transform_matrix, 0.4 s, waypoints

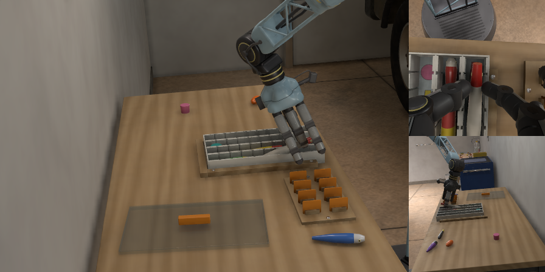R 455 -57 68, -33 17 -93, 40 92 3, 14, tips 0 -20 175, 30 95 176, 0 17 178, -30 95 177. Camera 1320 1208 723, -39 -84 -38, -89 45 -7
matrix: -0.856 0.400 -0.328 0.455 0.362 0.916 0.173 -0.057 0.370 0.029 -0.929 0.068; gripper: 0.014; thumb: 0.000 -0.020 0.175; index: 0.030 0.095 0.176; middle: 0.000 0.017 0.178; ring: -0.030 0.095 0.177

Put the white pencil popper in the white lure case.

matrix: -0.857 0.400 -0.325 0.455 0.363 0.916 0.172 -0.058 0.366 0.029 -0.930 0.062; gripper: 0.019; thumb: 0.000 -0.024 0.175; middle: 0.000 0.019 0.178; ring: -0.030 0.094 0.177
